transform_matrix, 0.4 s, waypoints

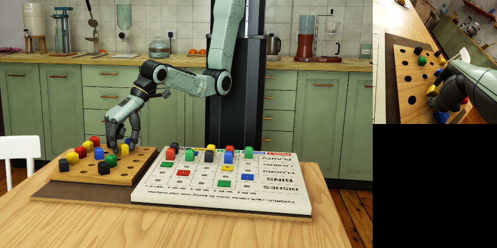R 565 -259 57, 1 -1 -100, 74 -67 1, 18, tips 19 30 149, 20 83 150, 8 53 89, -13 48 80. Camera 1775 248 463, -94 -23 -25, -24 97 1
matrix: 0.669 0.743 0.013 0.565 0.743 -0.669 -0.005 -0.259 0.005 0.013 -1.000 0.057; gripper: 0.018; thumb: 0.019 0.030 0.149; index: 0.020 0.083 0.150; middle: 0.008 0.053 0.089; ring: -0.013 0.048 0.080

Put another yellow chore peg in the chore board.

matrix: 0.669 0.743 0.014 0.564 0.743 -0.669 -0.006 -0.259 0.005 0.015 -1.000 0.057; gripper: 0.013; thumb: 0.019 0.034 0.149; index: 0.021 0.077 0.150
